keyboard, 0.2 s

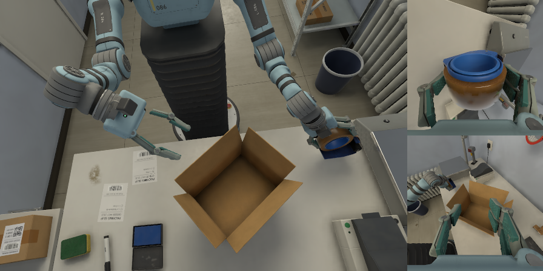R -114 433 190, 76 61 -24, -36 9 -93, 58. L 355 717 294, 64 76 -14, 76 -61 22, 101. Camera 844, -11 90 41, 99 12 0

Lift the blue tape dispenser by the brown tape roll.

L> a15 r26 s20 k9 q5 j5 x10
